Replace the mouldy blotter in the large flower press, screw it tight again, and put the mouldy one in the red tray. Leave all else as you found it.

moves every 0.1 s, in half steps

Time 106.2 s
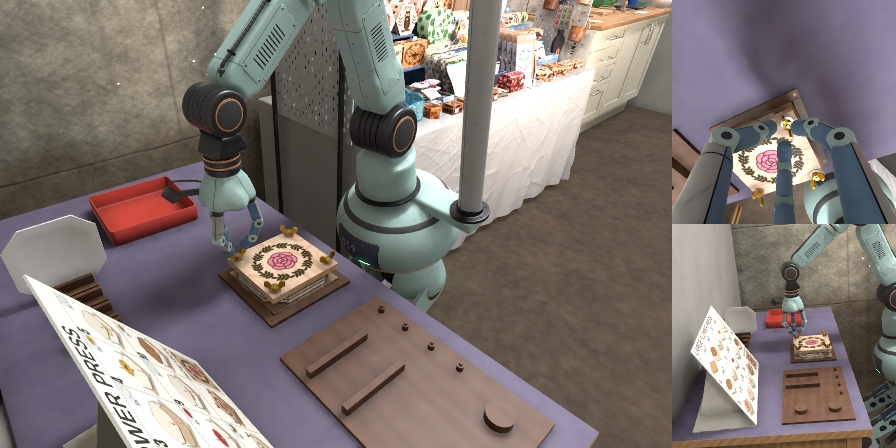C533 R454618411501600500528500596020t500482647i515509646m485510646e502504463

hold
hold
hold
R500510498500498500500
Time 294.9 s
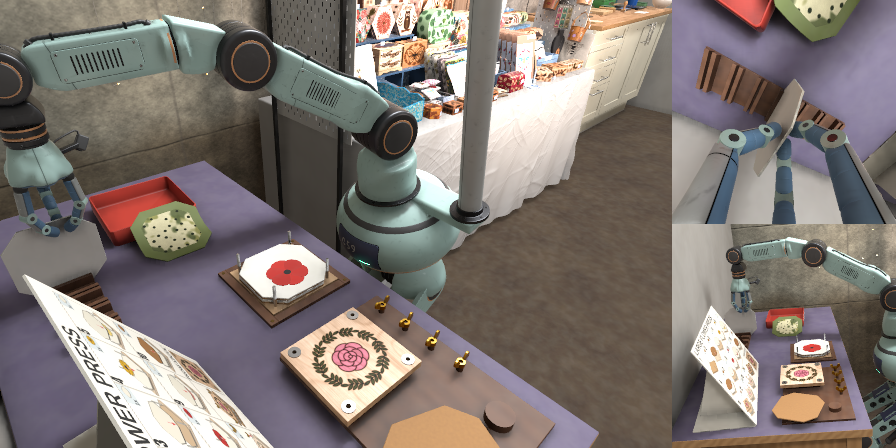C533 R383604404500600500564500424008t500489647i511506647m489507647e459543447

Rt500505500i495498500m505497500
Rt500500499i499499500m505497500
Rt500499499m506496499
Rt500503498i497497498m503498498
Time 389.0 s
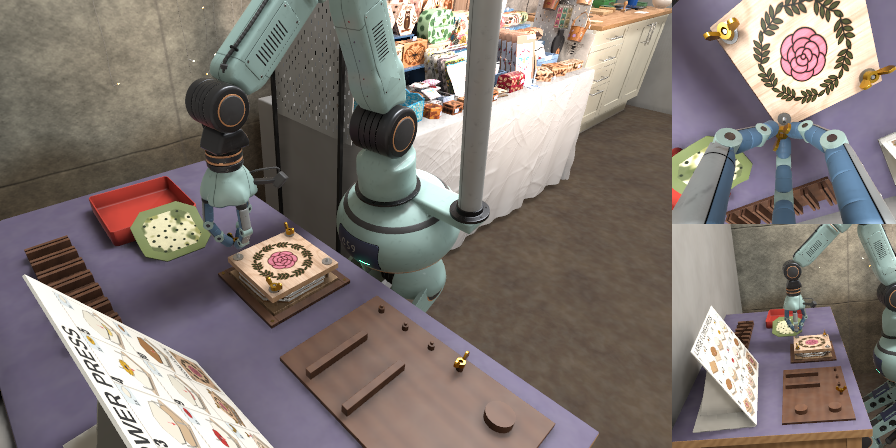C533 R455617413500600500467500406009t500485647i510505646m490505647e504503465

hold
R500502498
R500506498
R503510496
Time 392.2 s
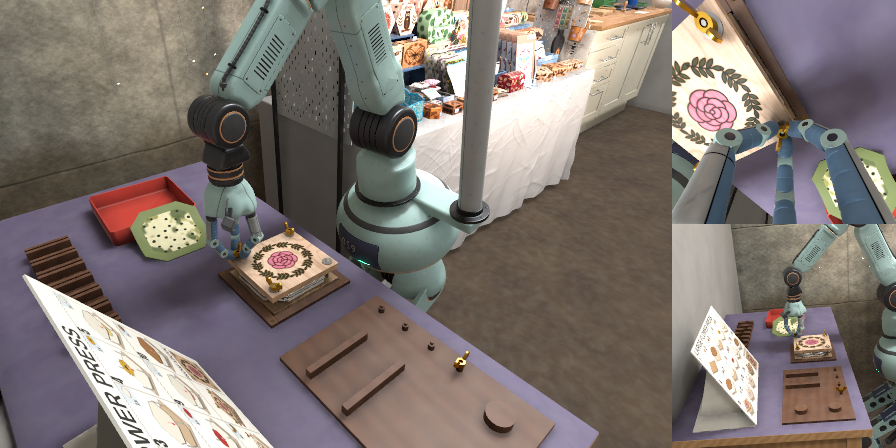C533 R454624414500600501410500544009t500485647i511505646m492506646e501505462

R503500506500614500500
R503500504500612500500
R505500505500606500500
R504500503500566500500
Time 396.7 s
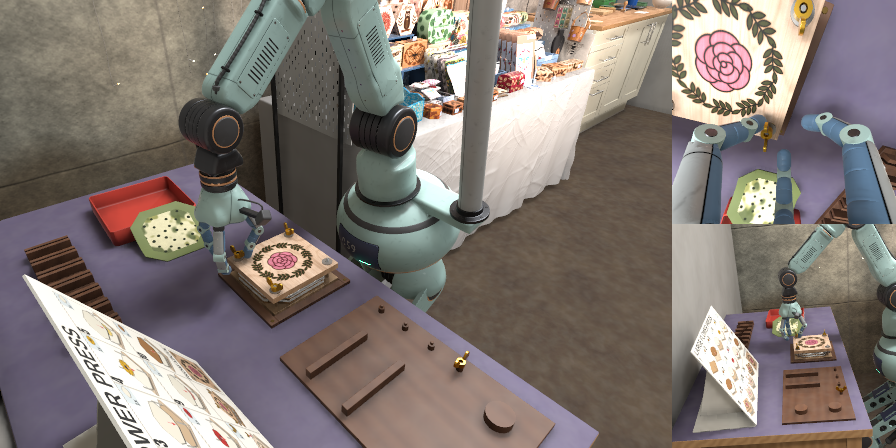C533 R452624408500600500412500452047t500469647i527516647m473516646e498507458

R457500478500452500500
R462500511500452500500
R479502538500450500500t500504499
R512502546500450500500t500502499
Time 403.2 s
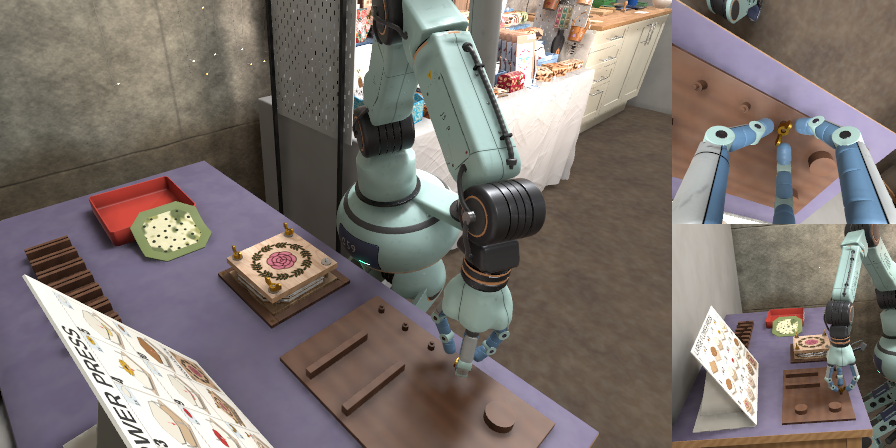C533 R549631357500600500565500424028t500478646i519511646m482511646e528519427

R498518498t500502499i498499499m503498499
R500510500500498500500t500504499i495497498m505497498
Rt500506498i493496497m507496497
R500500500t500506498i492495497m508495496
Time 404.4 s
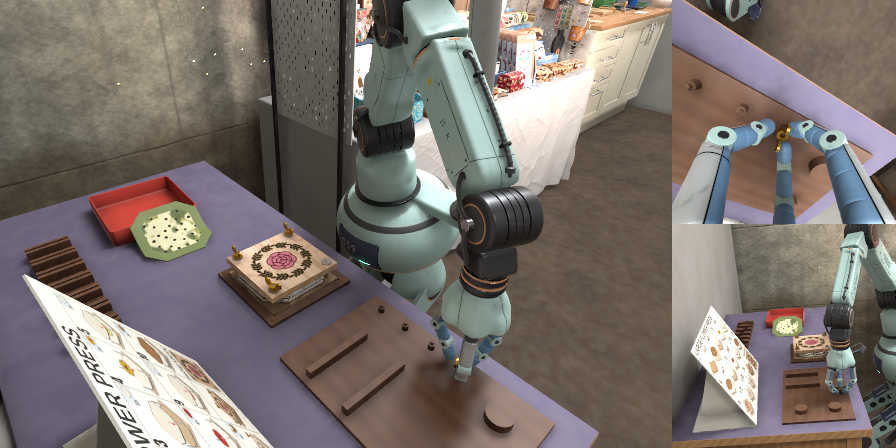C533 R549633357500600500566500425019t500480647i511506648m483510646e528520426

Rt500506498i493496495m507496497
Rt500509496i489493492m511493494
Rt500507497i490494493m509494495
R498500500t500505498i490494494m507495497
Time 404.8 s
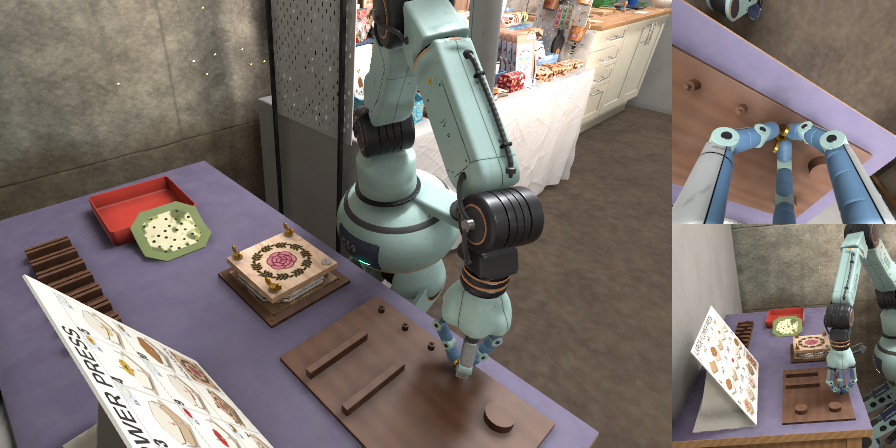C533 R550633357500600500566500425009t500485644i508505645m489507644e528521426

hold
hold
Rm506496497
hold
hold
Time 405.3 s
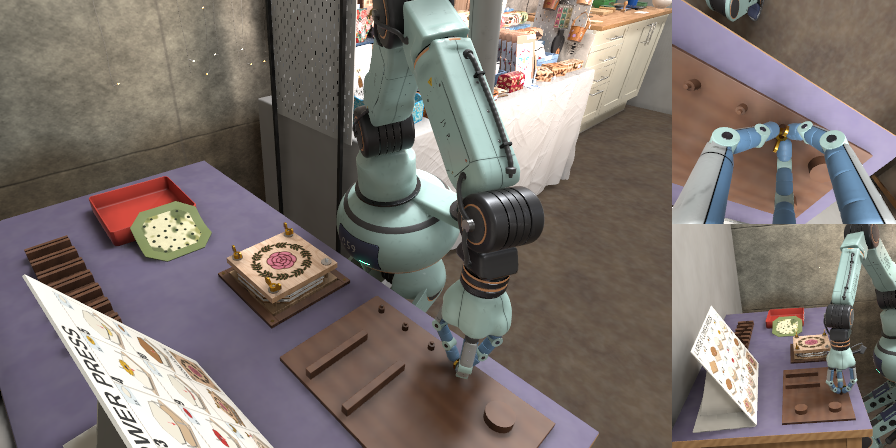C533 R550633357500600500566500425009t500485645i508505645m489507645e528521426

R500500500
hold
R500500500i491494495
Rt500502499i495496497m503498498
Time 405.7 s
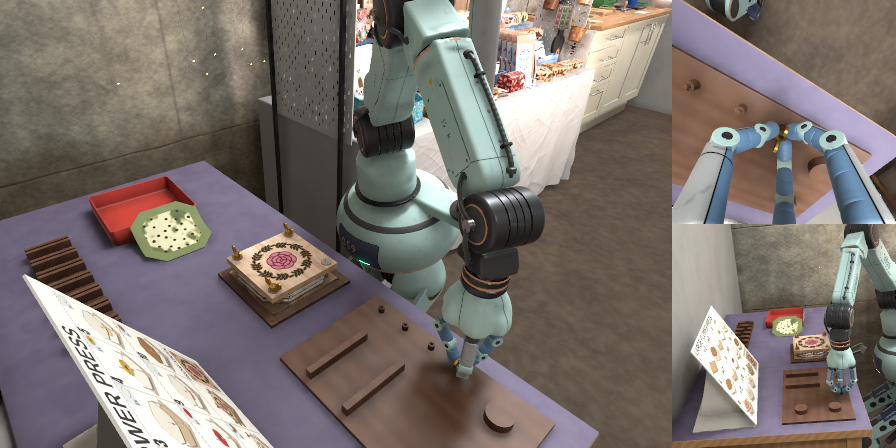C533 R550633357500600500566500425009t500485645i508505645m489507645e528521426

hold
hold
Ri494497497
hold
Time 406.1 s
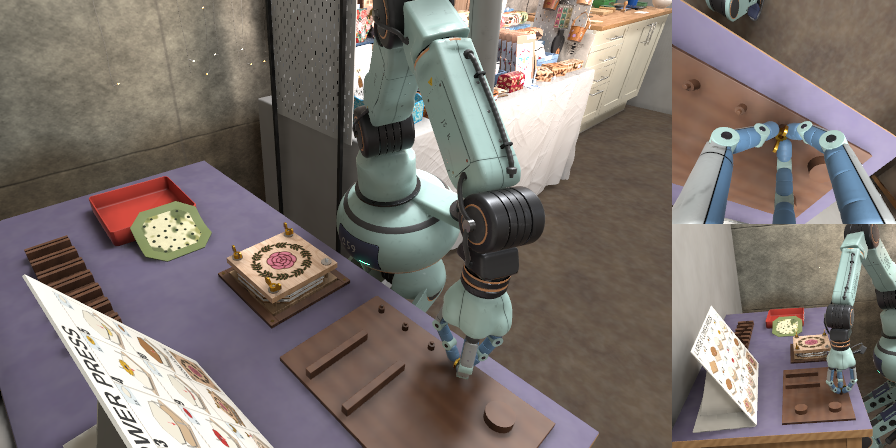C533 R550633357500600500566500425010t500485645i508505645m489507644e528521426

hold
R500502500
R502502500
R502504500
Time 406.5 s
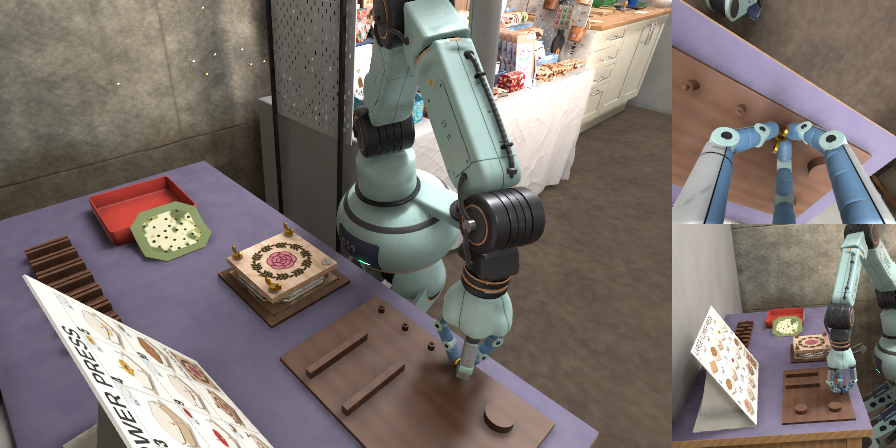C533 R550633357500600500566500425010t500485645i508505645m488507644e528521426

Ri495497497
hold
Rt500504499i494496497m504497498
Rt500504498i493496496m506497497
Rt500505498i492495496m507496497
hold
Rt500504499i494496497m505497498
Rt500504498i493496496m506496497
Rt500505498
Ri492496495
R500500500
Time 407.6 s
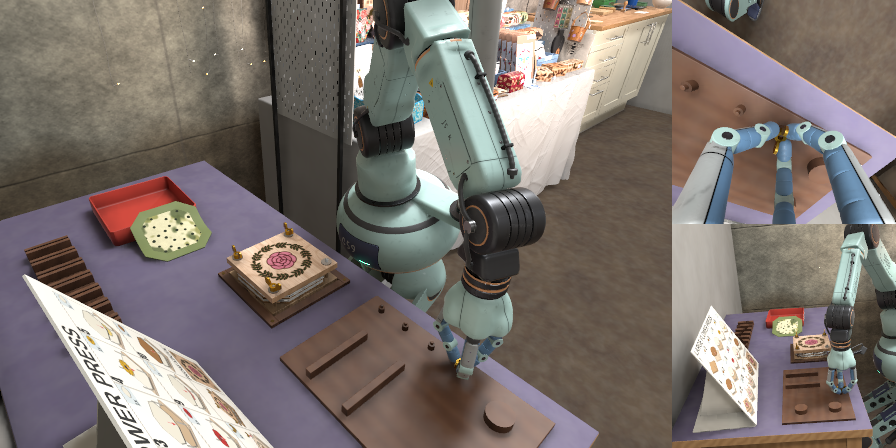C533 R550633357500600500566500425009t500485645i508505646m489507644e528521426

R500496500
R500492500t500504499i495497497m505497498
R500488500t500503499i497498498m503498498
R500484500
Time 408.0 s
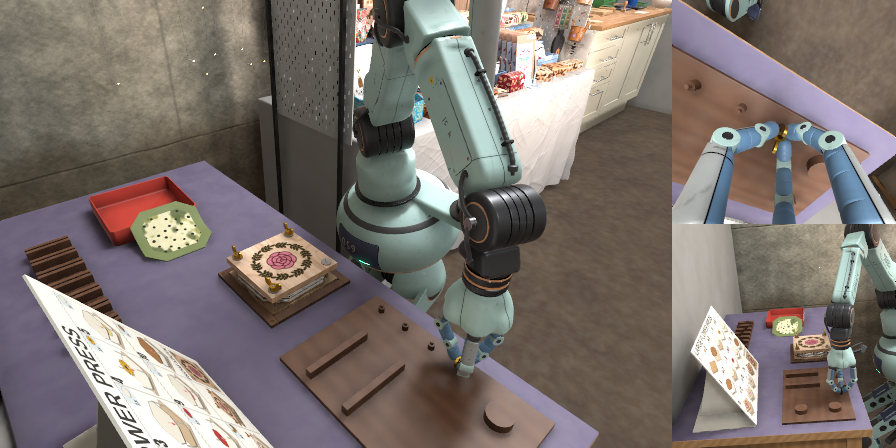C533 R550632357500600500566500425009t500485645i508505645m488507645e528520427

R496480501m504498498
R485474504500506500500
R471468508500512500500
R451456518500518500500
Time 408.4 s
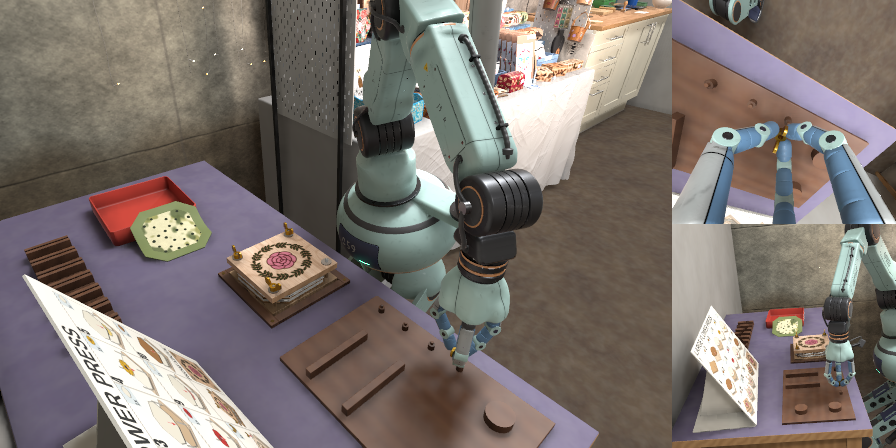C533 R547626358500600500562500422010t500485645i508505646m488507645e526517430

R434448529500526500500
R421456550500536500500
R414472567502544500500
R413486579502548500500t500504498i495497497m504497498
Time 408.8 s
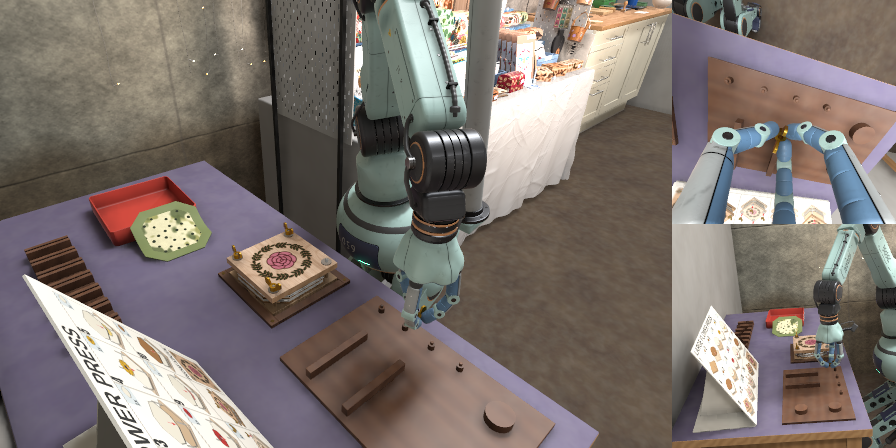C533 R531618368500600500541500409010t500485645i508505646m488507645e519510442

R410496587500550500500i494496497m505496498
R414500587500550500500t500505497i493496496m506496497
R415500590502552500500t500506497m507496496
R421502594502552502500i493496496
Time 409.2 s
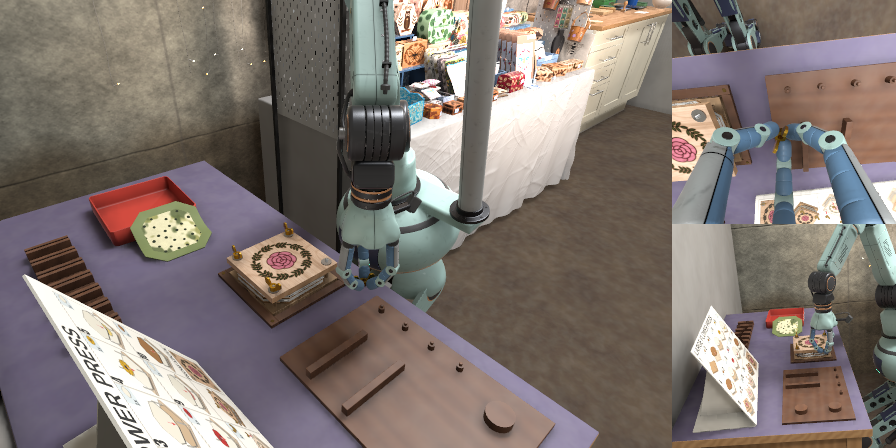C533 R512617387501600499504499400009t500485645i508505645m488507645e513503458

R431502596502548502500
R446502588502540500500
R462502572502532500500
R475502551502524502500
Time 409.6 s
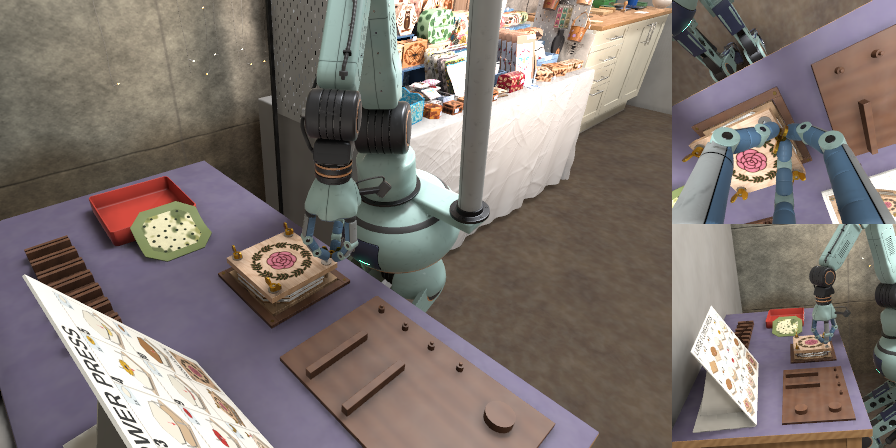C533 R499617405501600499473500404009t500485645i508505645m489507644e514499472

R486500530502514502500t500504498i495497497m504496498
R494500513i496497498m503497499
Rt500503499i496498498
hold
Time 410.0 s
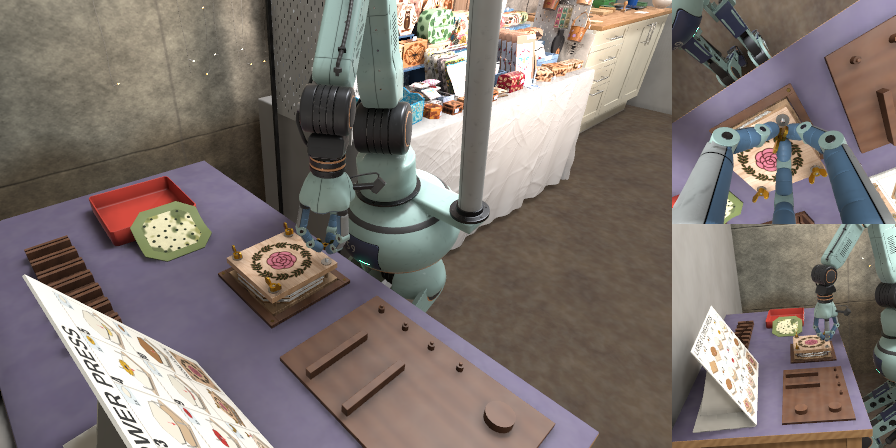C533 R497617409500600500467500406009t500485645i508505646m488507645e514499475

Rm504497498
hold
hold
R500502500
R502506498
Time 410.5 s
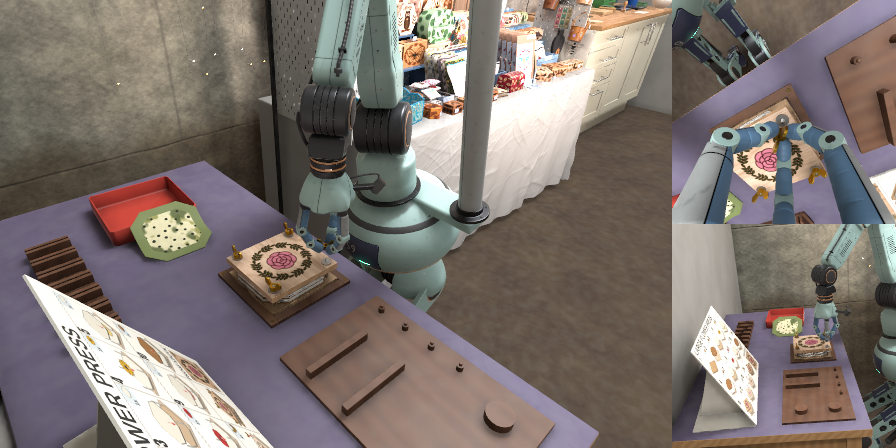C533 R497618409500600500467500406010t500485645i508505646m488507645e514499475

R502510498
R502512500
R500512500
R500510500
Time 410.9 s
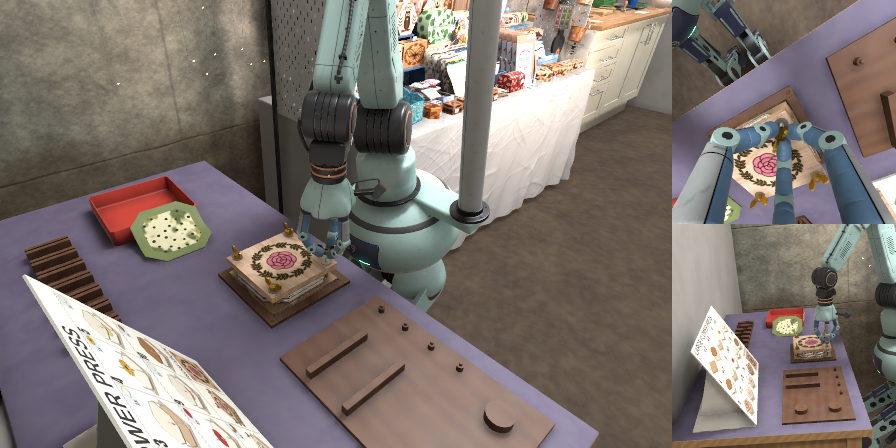C533 R498620409500600500467500406010t500485645i508505646m488507645e514499473

R500510500
R500510500
R500510500
R500508500t500504498i497498498
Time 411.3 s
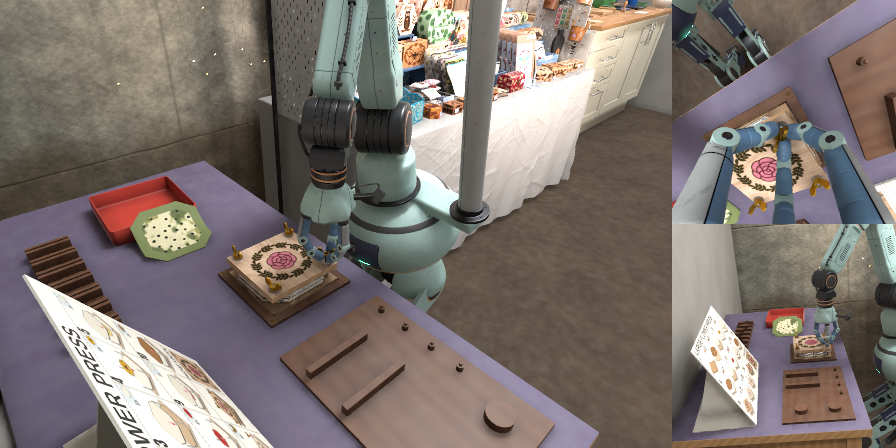C533 R498622409500600500467500406010t500485645i508505646m488507645e513500471

R500506500
R500506500
R500506500
R500504500
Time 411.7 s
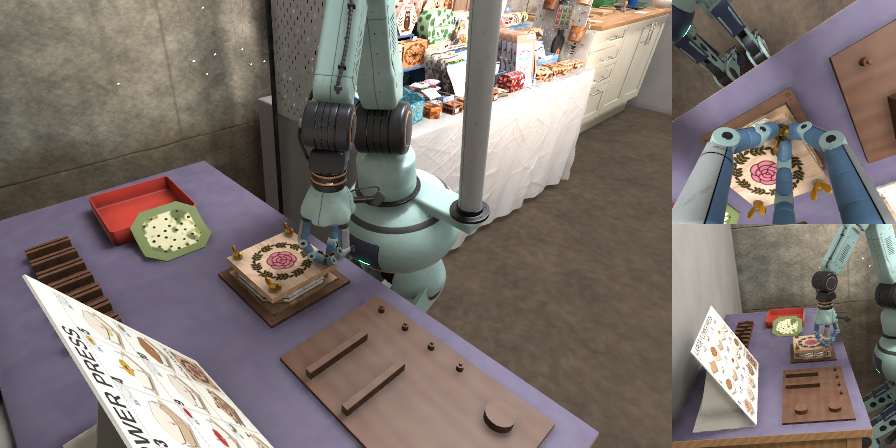C533 R498624409500600500467500406010t500485645i508505646m488507645e513500470

R500504500
hold
R500500500i496497498m505497497
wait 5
R498500500498548500500
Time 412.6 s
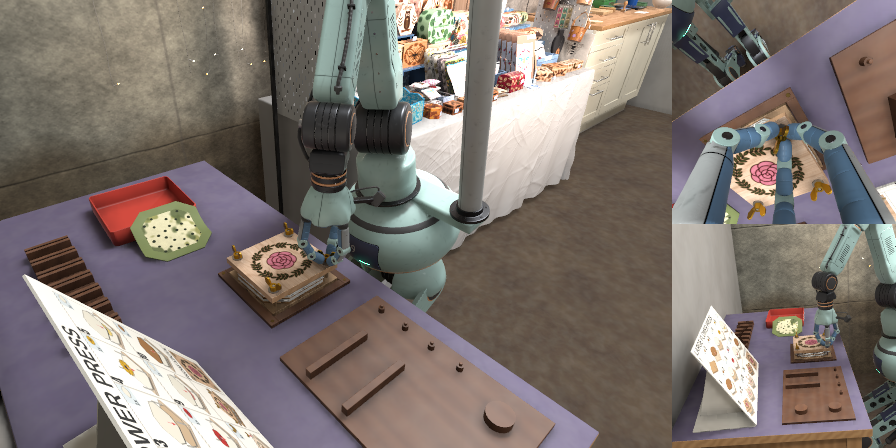C533 R498624409500600500467500406009t500485645i508505646m489507645e513500470

R496500499498594500500
R496500501498610498500
R496500501498612498500t500505498i494498497m503494497
R496500501500612500500i493498497m504493497
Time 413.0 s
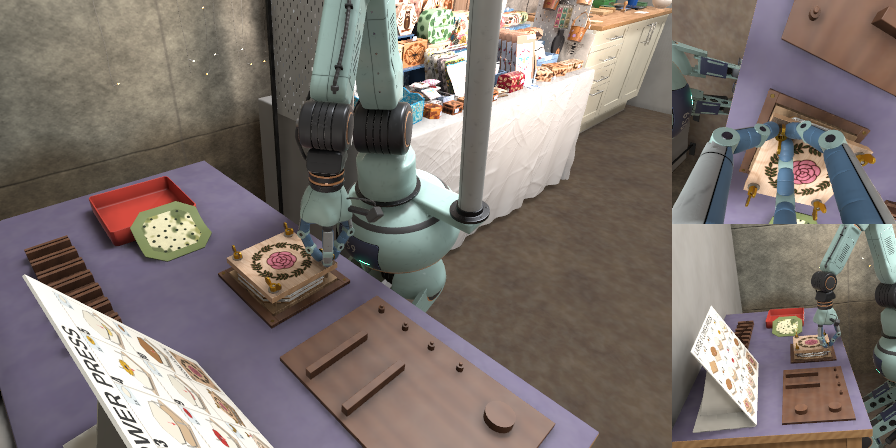C533 R497624409500600499411500453009t500485645i509504646m490508644e513500470

R497500504500614500500t500506497i492498496m504492497
R497500504500612500500t500507497i491497496
R497500504500612500500i492497496
R499500504500612500500
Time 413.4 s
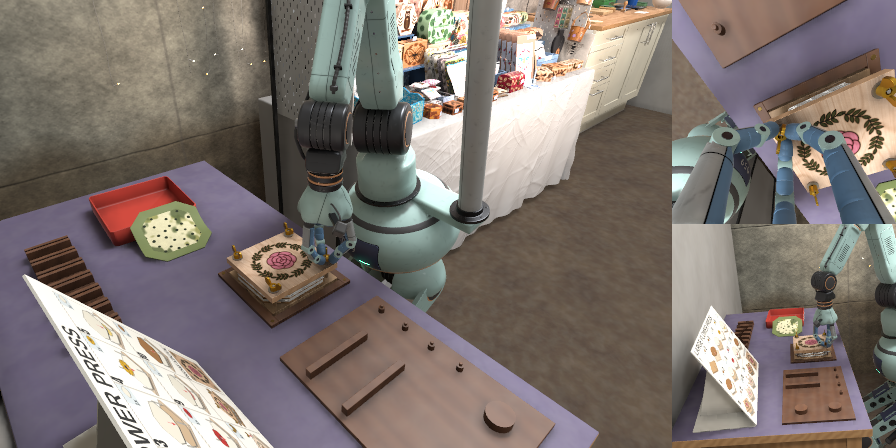C533 R496624410500600500406500535008t500485645i508505646m490507644e513500470

R499500506500612500500
R499500506500614500500
R501502504500606500500
R501502504500566500500
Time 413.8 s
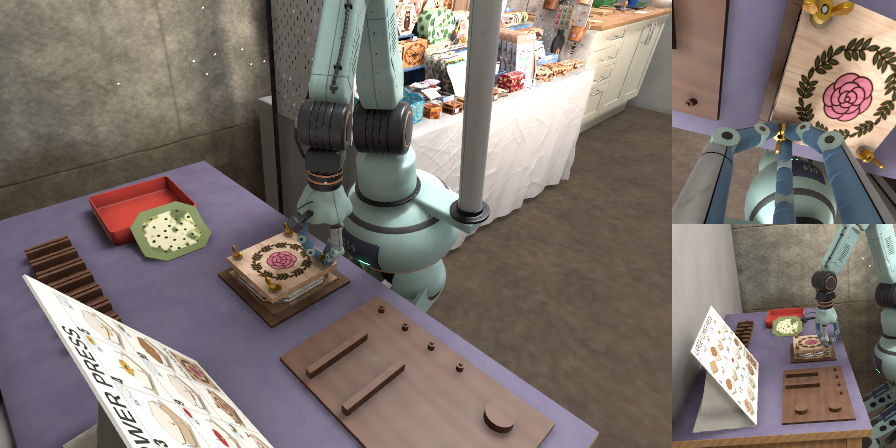C533 R496624411500600500461500592008t500485645i507505645m490507644e513500471

R500500502500524500500
Ri494497497m504493496
hold
Rt500506497i496497498m503495497
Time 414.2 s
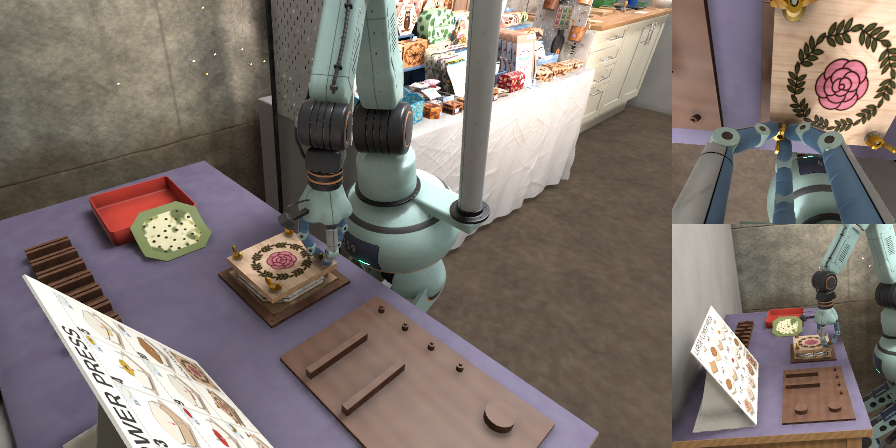C533 R496624411500600500471500596008t500484645i507505645m489506644e513500471

Rt500502499i499499499m501498499
Rt500499500i501501500m499501500
R498498502t500497500i503502500m497502500
R497498504t500499500i501501500m499500500
R495498505t500498500i502501500m498501500
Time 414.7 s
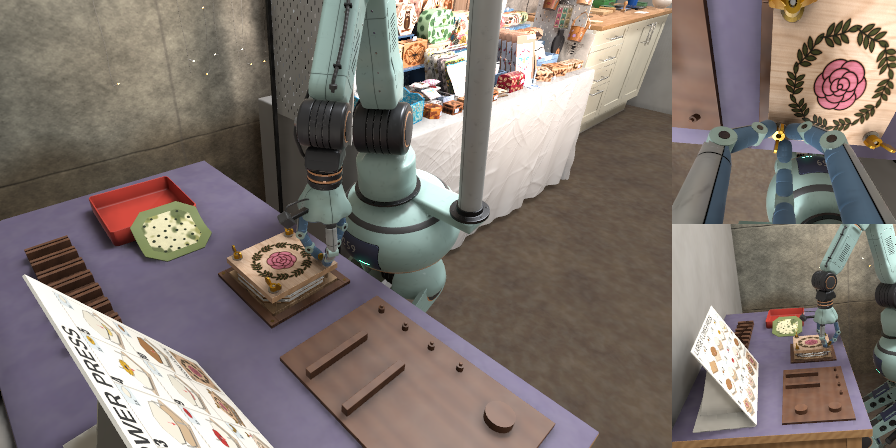C533 R496624411500600500471500596013t500481646i509506646m488508644e513500472

R495498507t500495500i507504500m495503501
R491498509t500489500i514508501m490505502
R485500510t500492500i511506501m493504502
R478500515t500489500i512506501m491505501
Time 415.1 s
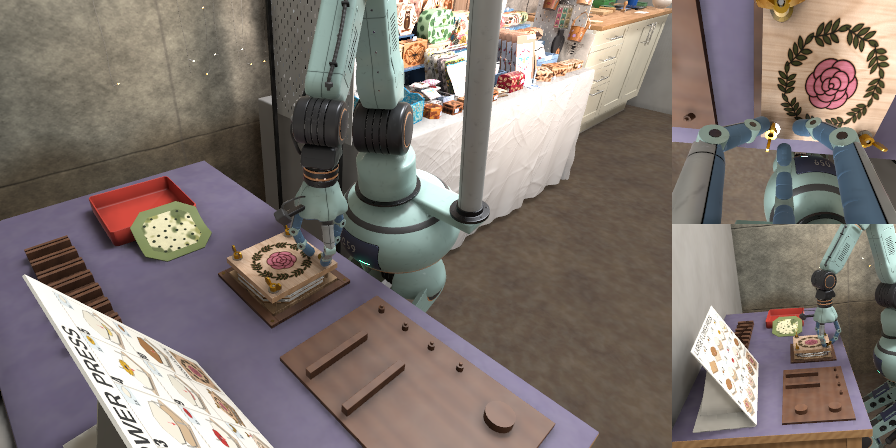C533 R494623413500600500471500596033t500472646i519511646m480512646e513499473

R477500521t500495500i508504500m493504500
R482500532i506503500m494503500
R491500539500498502500t500503500
R507502537502482502500t500505500m498501501
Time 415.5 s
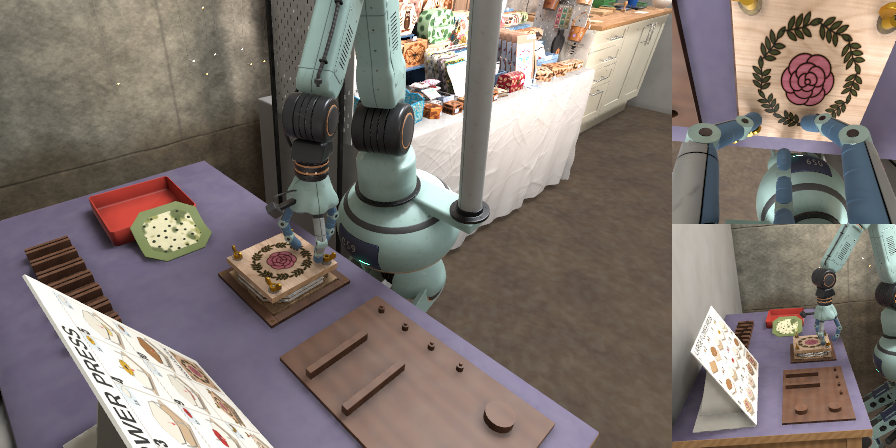C533 R490623418500600500471500596049t500463647i526515646m474515646e515499476

R519500527502462500500t500506499
R527500508502452500500t500507499
R532502486500452500500
R523502465500452500500
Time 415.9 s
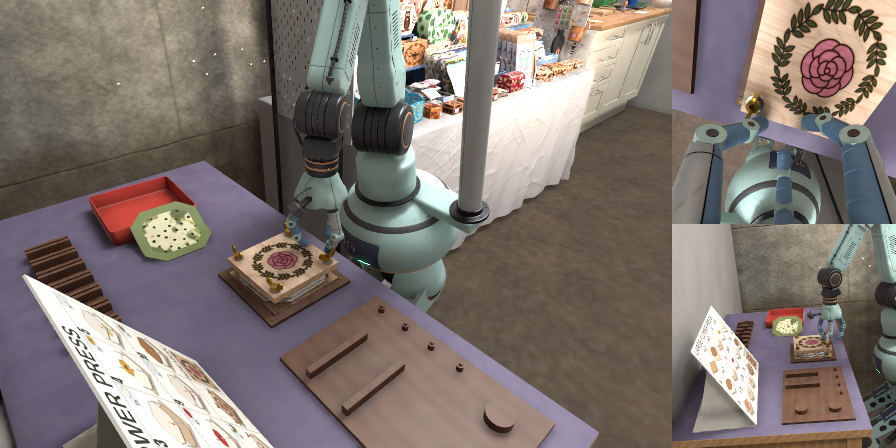C533 R495623421499600500443500582044t500472646i527516646m473516647e516498479

R507500450500452500500
R487500448500452500500t500496501
R470502456500452500500t500495501
R462500471500452500500t500495501
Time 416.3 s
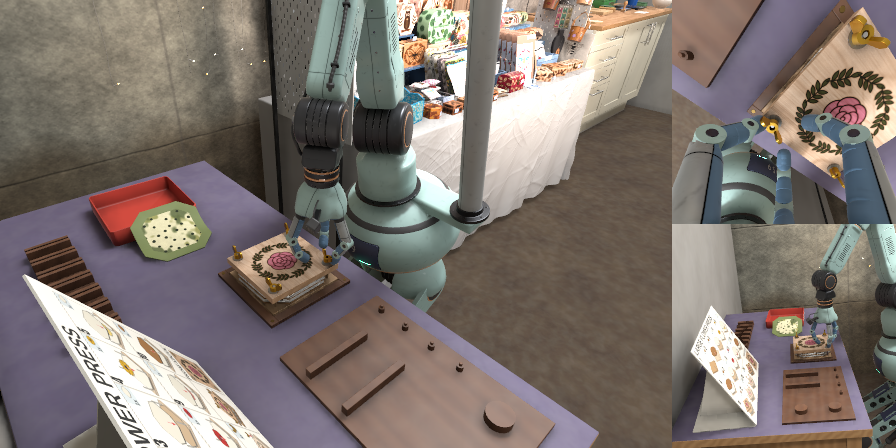C533 R494624411499600500417500556047t500469647i527516646m473516647e513500471

R464500485500456500500
R476500495500474500500
R490500499500492500500t500503499
Rt500505499
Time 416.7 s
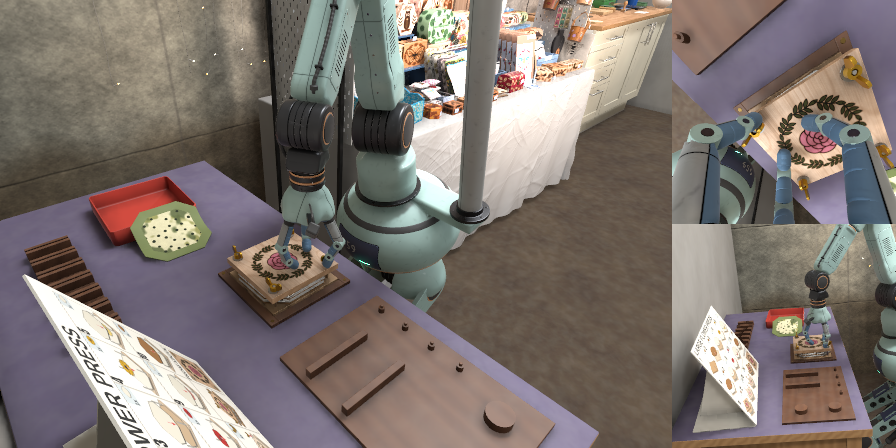C533 R489624409500600500407500538050t500463648i527516646m473516647e511500469

hold
R498500502500500500500t500506499
R486500502500484500500
R471500504500466500500t500506498
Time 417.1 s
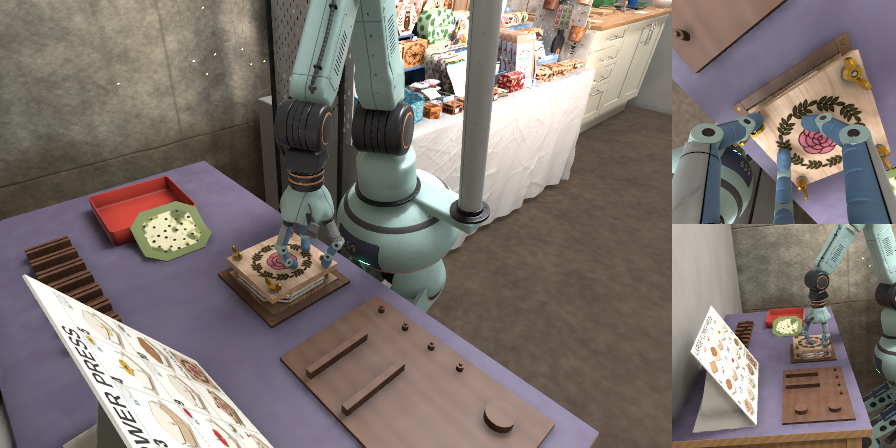C533 R488624409500600500406500533049t500465647i527516646m473516647e511501469

R476500517500456500500t500507498
R490500533500452500500t500507498
R518500531500452502500t500505499
R540502515500452502500
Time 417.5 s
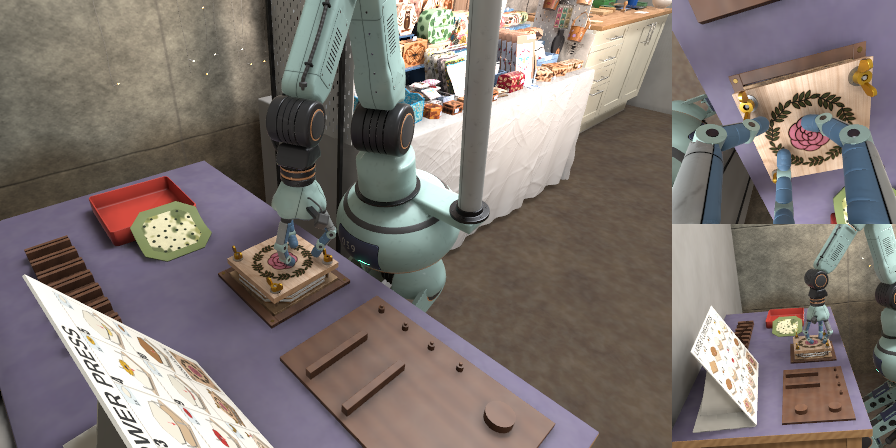C533 R486623414500600499400500500043t500474645i527516646m473516647e512500472

R548502488502452500500t500498501
R545502464502454500500t500496502
R525502447500454500500t500494502
R502500440500454498500t500494502
